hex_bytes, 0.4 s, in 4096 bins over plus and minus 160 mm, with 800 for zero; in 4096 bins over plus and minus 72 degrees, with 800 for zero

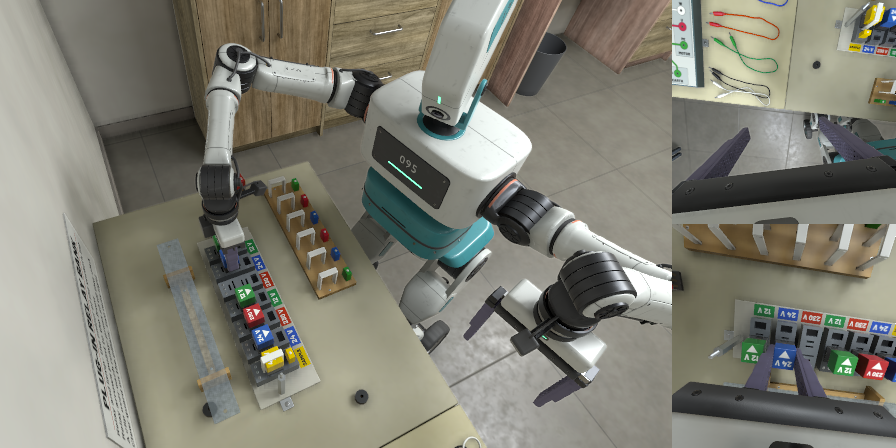R -159 881 550, 0 100 0, 45 0 -89, 34. L 338 674 249, 0 100 0, -67 0 74, 128. Base. Camera 952, 8 80 60, 100 -10 0

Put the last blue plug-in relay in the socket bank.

8027FF8C6800800800D04800800800800800800000800800800
